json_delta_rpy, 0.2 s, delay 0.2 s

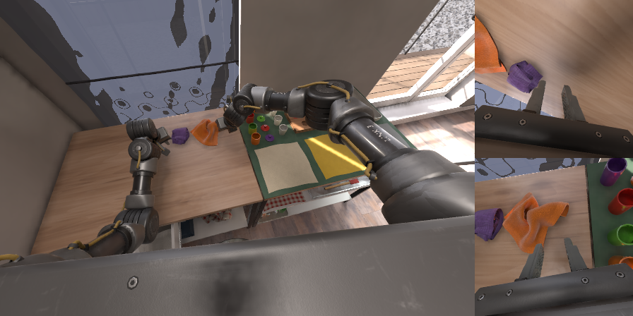R 687 -8 834, 51 20 -84, 32 -95 -3, 37. L 629 287 809, 40 5 -91, -41 90 -13, 30. Base. Head -6 57. Camera 120 -7 1436, 54 -5 -84, -10 -99 0

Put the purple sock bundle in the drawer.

{"left": {"position": {"x": 25.6, "y": -14.7, "z": -2.7}, "rotation": {"roll": 1.6, "pitch": 0.1, "yaw": -5.2}}}
